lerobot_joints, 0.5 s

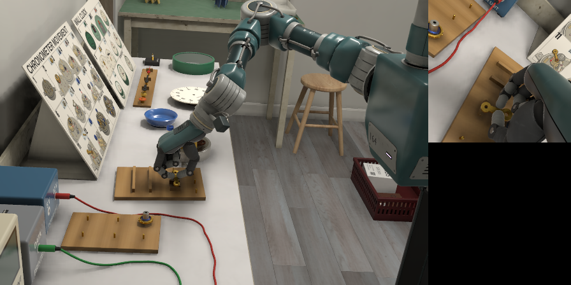R joints 104 52 -117 124 50 -63 86, 506 -128 30, -2 2 -100, 100 -1 -2, 0, tips 18 35 107, 19 54 108, 6 44 65, -10 42 58, -22 41 52. Torso joints 643. Camera 600 920 623, -15 -89 -43, -99 13 8
{"j1.pos": 103.7, "j2.pos": 52.0, "j3.pos": -116.8, "j4.pos": 123.5, "j5.pos": 50.3, "j6.pos": -63.3, "j7.pos": 85.9, "grip.pos": 0, "thumb_x.pos": 17.8, "thumb_y.pos": 35.3, "thumb_z.pos": 106.7, "index_x.pos": 19.5, "index_y.pos": 53.7, "index_z.pos": 108.2, "middle_x.pos": 6.5, "middle_y.pos": 44.4, "middle_z.pos": 64.5, "ring_x.pos": -10.1, "ring_y.pos": 42.2, "ring_z.pos": 57.6, "little_x.pos": -21.6, "little_y.pos": 41.0, "little_z.pos": 52.4, "t1.pos": 642.6}

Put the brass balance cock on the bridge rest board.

{"j1.pos": 101.6, "j2.pos": 53.8, "j3.pos": -114.6, "j4.pos": 118.8, "j5.pos": 60.7, "j6.pos": -59.0, "j7.pos": 86.2, "grip.pos": 0, "thumb_x.pos": 17.9, "thumb_y.pos": 39.4, "thumb_z.pos": 104.8, "index_x.pos": 19.9, "index_y.pos": 49.5, "index_z.pos": 105.7, "middle_x.pos": 6.5, "middle_y.pos": 44.5, "middle_z.pos": 64.6, "ring_x.pos": -10.3, "ring_y.pos": 42.4, "ring_z.pos": 57.5, "little_x.pos": -21.3, "little_y.pos": 41.0, "little_z.pos": 52.3, "t1.pos": 642.6}
